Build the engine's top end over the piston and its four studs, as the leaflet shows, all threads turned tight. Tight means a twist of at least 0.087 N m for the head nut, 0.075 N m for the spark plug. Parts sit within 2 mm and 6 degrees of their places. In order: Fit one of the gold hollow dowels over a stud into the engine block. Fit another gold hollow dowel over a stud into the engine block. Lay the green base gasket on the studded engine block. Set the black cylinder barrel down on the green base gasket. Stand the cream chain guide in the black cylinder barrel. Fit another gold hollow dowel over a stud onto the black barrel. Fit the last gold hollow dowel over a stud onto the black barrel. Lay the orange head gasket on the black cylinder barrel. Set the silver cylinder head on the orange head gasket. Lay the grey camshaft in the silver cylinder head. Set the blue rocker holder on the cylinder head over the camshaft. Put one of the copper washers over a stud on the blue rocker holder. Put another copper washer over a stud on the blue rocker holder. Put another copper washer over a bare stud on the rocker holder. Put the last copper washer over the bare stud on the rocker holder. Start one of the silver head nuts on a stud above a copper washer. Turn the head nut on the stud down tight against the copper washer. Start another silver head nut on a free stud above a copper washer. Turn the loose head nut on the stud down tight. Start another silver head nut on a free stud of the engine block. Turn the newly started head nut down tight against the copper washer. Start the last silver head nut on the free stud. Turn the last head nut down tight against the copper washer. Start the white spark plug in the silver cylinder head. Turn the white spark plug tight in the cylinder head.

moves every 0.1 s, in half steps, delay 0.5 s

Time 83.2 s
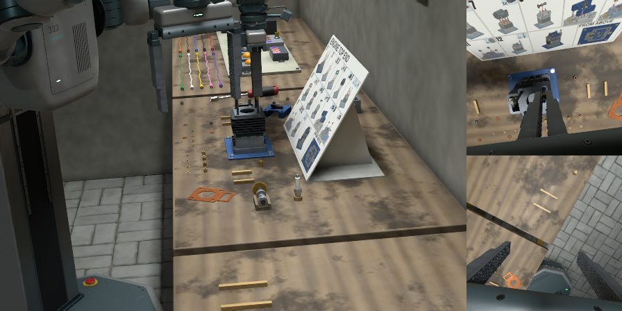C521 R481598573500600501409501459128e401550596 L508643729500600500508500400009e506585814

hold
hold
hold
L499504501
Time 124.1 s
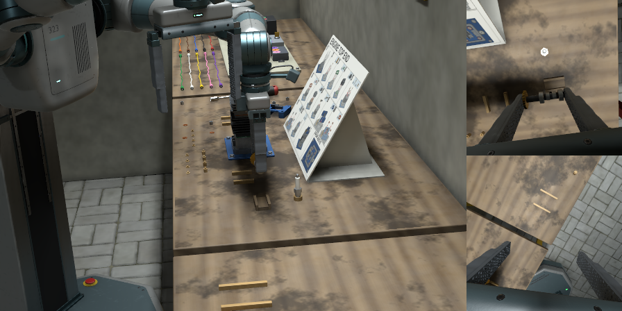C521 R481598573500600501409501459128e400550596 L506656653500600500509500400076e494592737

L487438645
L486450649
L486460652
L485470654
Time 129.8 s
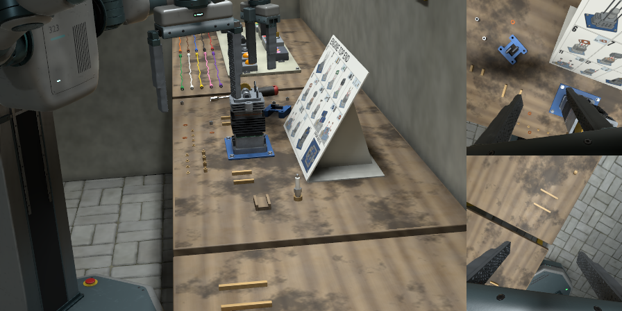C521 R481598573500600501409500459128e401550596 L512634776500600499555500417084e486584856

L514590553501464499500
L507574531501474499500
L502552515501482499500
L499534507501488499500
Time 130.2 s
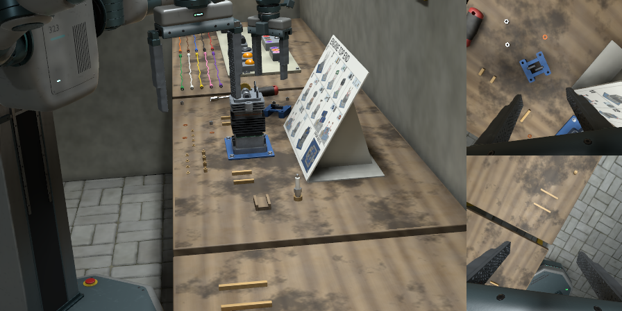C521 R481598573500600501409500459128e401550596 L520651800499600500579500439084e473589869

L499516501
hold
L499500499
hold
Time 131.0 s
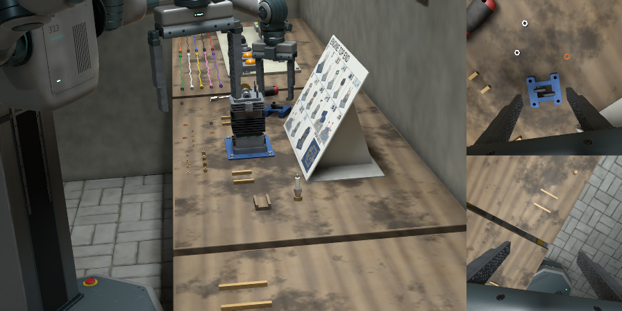C521 R481598573500600501409500459128e401550596 L523669809500600500592500460084e467593874

L500544500
L499538499
L497530497
L497520500
L497512500
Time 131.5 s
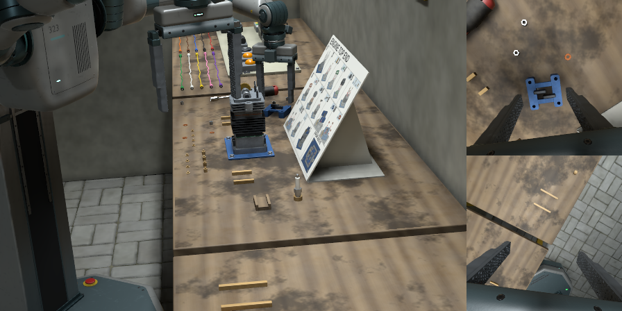C521 R481598573500600501409500459128e401550596 L523672810500600500592500460084e468594874

hold
hold
hold
L499498499500500500460
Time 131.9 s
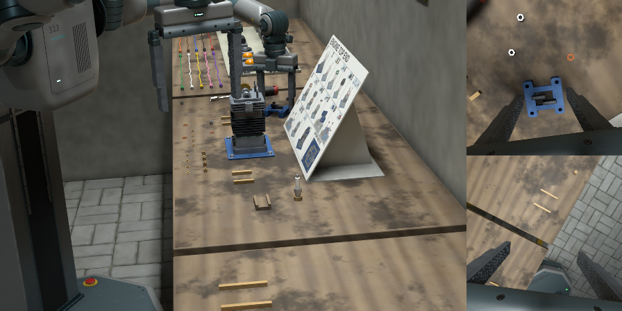C521 R481598573500600501409500459128e401550596 L523679810500600500592500460084e468595873

L499498499500500500460
L499498499500500500460
L497498500499500499490
L497498500499500499490
L497498500500500500490
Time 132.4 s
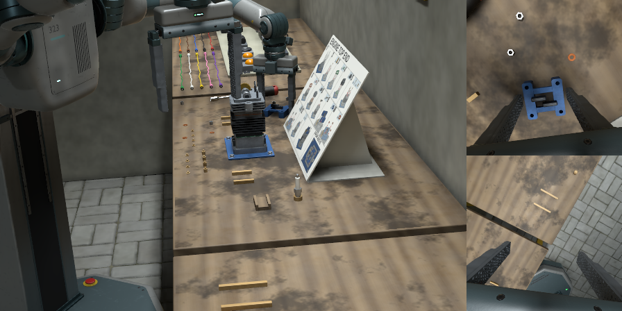C521 R481598573500600501409500459128e401550596 L523680810500600500592500460084e468596873

hold
hold
hold
hold
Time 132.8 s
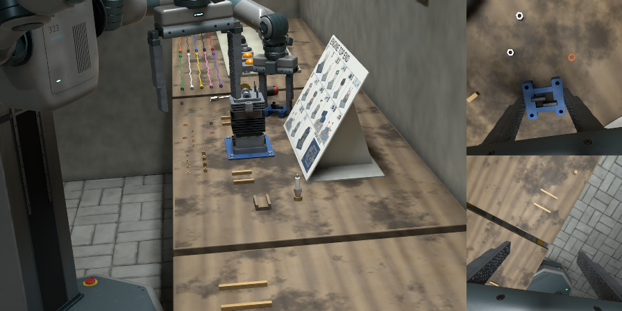C521 R481598573500600501409500459128e401550596 L523680810500600500592500460069e468596873

hold
L499472499
L499444499e501482501
L499402499
L497374497
L492358485500494500500
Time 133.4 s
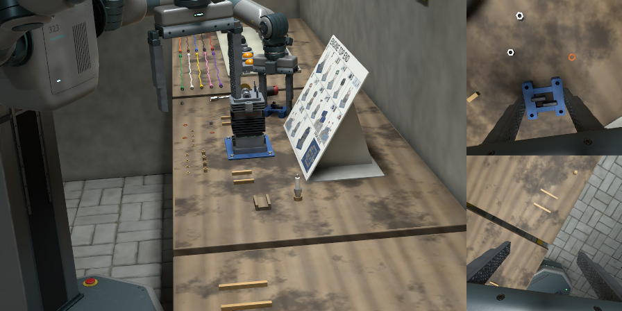C521 R481598573500600501409500459128e401550596 L523680810500600500592500460069e468596873

L487356469500486500500
L482368440500480500500
L473382413500478500500
L468400390500478500500
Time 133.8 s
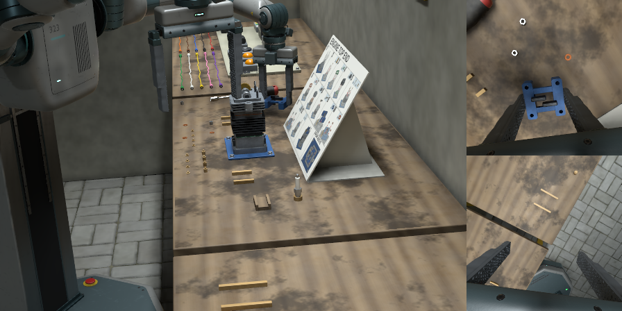C521 R481598573500600501409500459128e401550596 L523671810500600500592500460069e468593874

L462416376500478500500e577472424
L458430367499476501500e581468414
L457442363499476501500
L457452360499476501500
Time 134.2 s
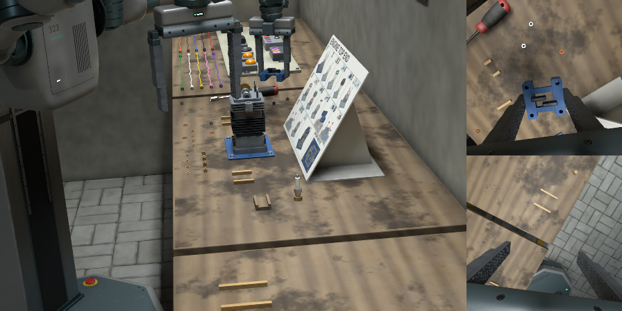C521 R481598573500600501409500459128e401550596 L521650805501600500594499466069e469589873

L457462358500476500500
L456470355500476500500e576474378
L456478355500476500500e569470374
L457488363499478499500
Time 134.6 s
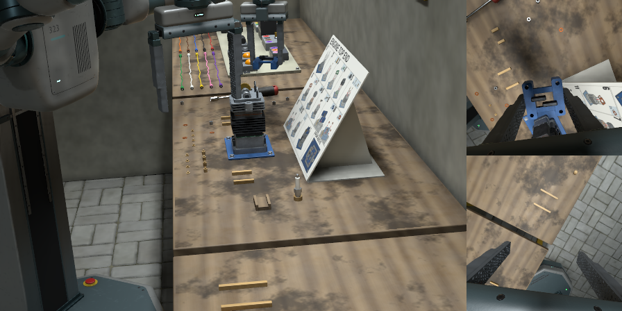C521 R481598573500600501409500459128e401551596 L515634783500600500598500481069e481585862

L460498377497480500500
L468508401497484500500
L477516427499488501500
L484520455500492500500
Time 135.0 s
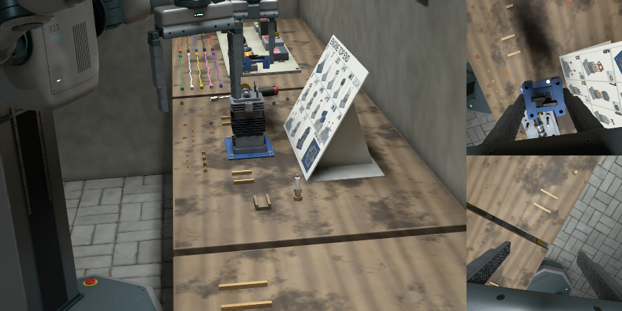C521 R481598573500600501409500459128e401550596 L508628760500600501600500494069e494581844

L490518478
L494512492
L497504497499498499500
hold
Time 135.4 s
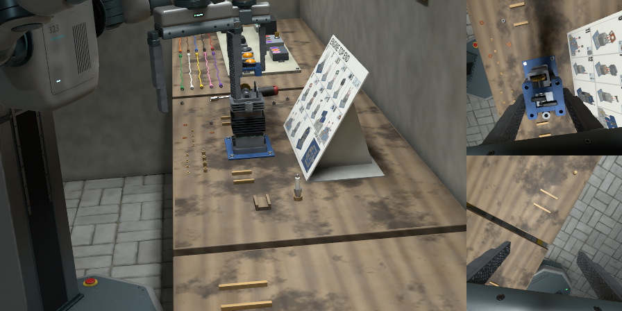C521 R481598573500600501409500459128e401550596 L502629740500600500600500506069e502577825

hold
L499496501
hold
hold
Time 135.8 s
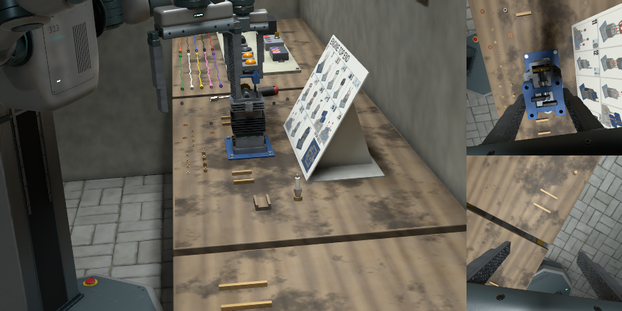C521 R481598573500600501409500459128e401550596 L500632735500600500600500508069e504578819

hold
L500500503501500501500
L500504503
L500510503
L499510501
L499510501
L496508502
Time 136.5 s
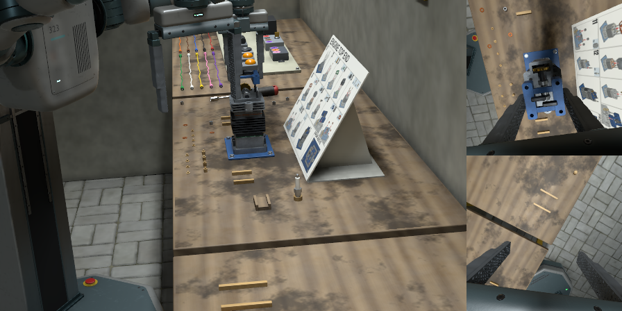C521 R481598573500600501409500459128e401550596 L500632735500600500600500509069e504579819

L496506502
hold
L499500501
hold
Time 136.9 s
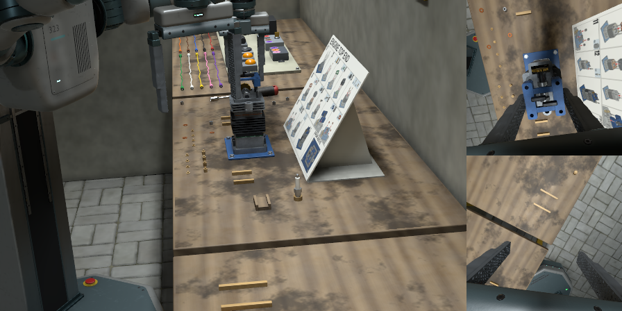C521 R481598573500600501409500459128e401550596 L501634735500600501600500509069e504579819

hold
L499502501
L499508501
L499518501
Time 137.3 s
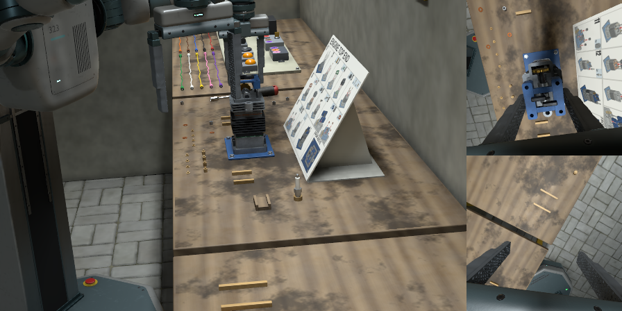C521 R481598573500600501409500459128e401550596 L500635735500600501600500509069e504580819

L497522500
L497524500
L497522500
L499518501
L499516501
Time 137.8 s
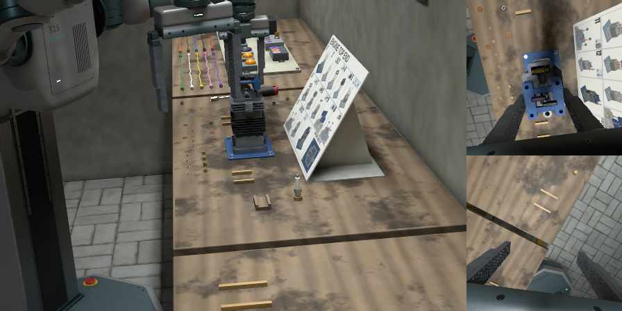C521 R481598573500600501409500459128e401550596 L500636735500600501600500509069e504581819

hold
hold
hold
hold
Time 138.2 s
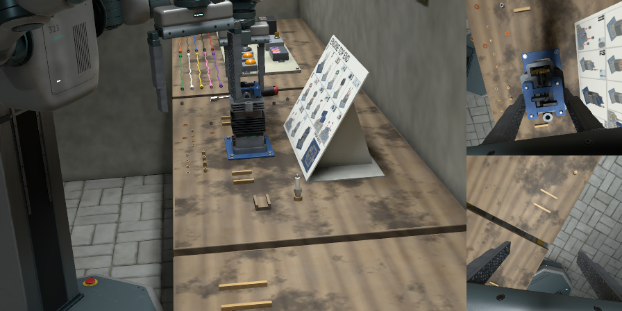C521 R481598573500600501409500459128e401550596 L500640735500600501600500509069e504583819

L499502501
L499500501500500500511
hold
hold
hold
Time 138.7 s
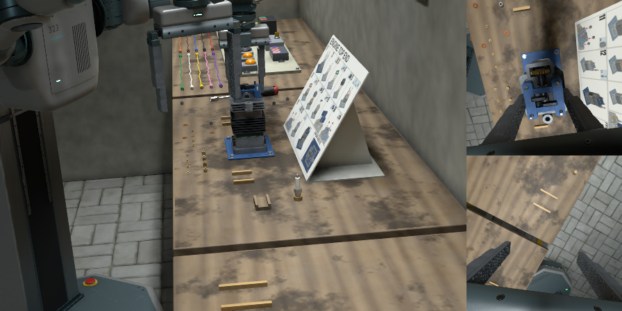C521 R481598573500600501409501459128e401550596 L500641735500600501600500509069e504584819

L496492502
L497468503
L500442506
L516420533e488456525
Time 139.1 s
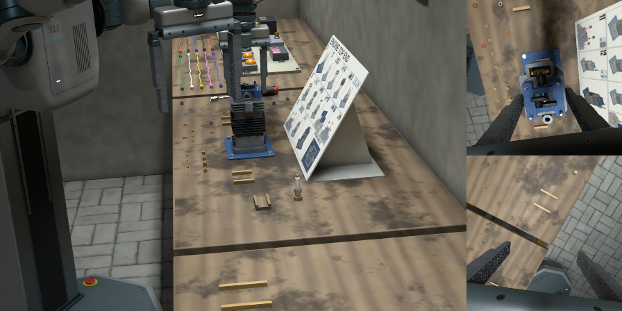C521 R481598573500600501409500459128e401550596 L501642735500600501600500509080e504584819

L530418565
L549442607
L561474632
L569508647
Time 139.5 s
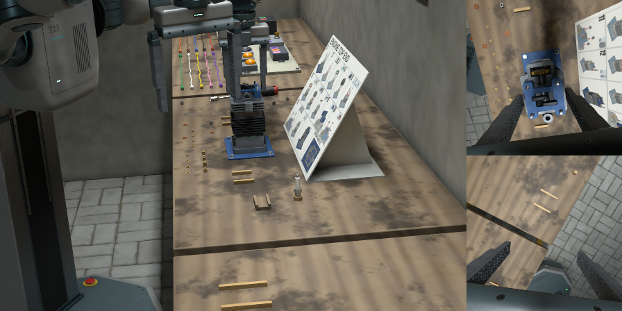C521 R481598573500600501409500459128e401550596 L500639736500600501600500509080e504584819

L572526650
L569540647
L568548646501500499460e438528595
L566556641501500499460e439526585
